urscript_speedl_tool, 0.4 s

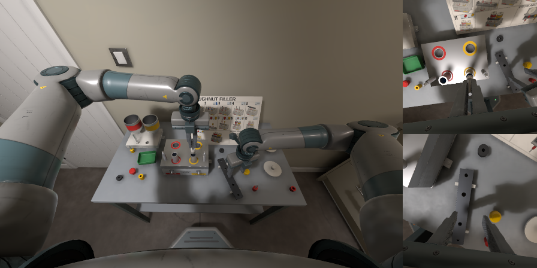R 172 632 296, 0 100 0, 95 0 32, 62. L -38 469 349, 0 100 0, 100 0 -1, 9. Base. Head 0 49. Camera 701, 0 75 66, 100 0 0

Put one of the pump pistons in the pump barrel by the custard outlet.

speedl(in_tool([0.000, 0.000, 0.000, 0.00, 0.00, 0.00]), a=5) # right
rq_move(131) # right
speedl(in_tool([0.002, -0.001, 0.048, 0.00, 0.00, 0.00]), a=5) # left
rq_move(255) # left
set_base([0.000, 0.000, 0.000])
set_head([0.00, 0.00])
